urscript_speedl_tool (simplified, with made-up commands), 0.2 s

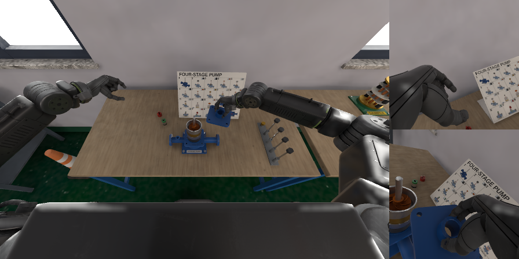R 125 489 409, -18 98 -10, -46 0 89, 33, tips 12 16 104, 21 62 105, 5 63 105, -9 36 47, -18 35 43. L -279 345 392, 50 81 30, 0 34 -94, 24, tips 13 -14 104, 13 -64 105, 6 -37 63, -8 -34 56, -18 -33 50. Base. Head 0 57. Camera 1537, 0 84 54, 100 0 0

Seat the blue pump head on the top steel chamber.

right: speedl(in_tool([0.083, 0.129, -0.094, 0.11, -0.04, -0.66]), a=5)
right: rq_move(197)
right: set_thumb([0.000, 0.000, 0.000])
right: set_index([0.000, 0.000, 0.000])
right: set_middle([0.000, 0.000, 0.000])
right: set_ring([0.000, 0.000, 0.000])
right: set_little([0.000, 0.000, 0.000])
left: speedl(in_tool([0.000, 0.000, 0.000, 0.00, 0.00, 0.00]), a=5)
left: rq_move(179)
left: set_thumb([0.000, 0.000, 0.000])
left: set_index([0.000, 0.000, 0.000])
left: set_middle([0.000, 0.000, 0.000])
left: set_ring([0.000, 0.000, 0.000])
left: set_little([0.000, 0.000, 0.000])
set_base([0.000, 0.000, 0.00])
set_head([0.00, 0.00])
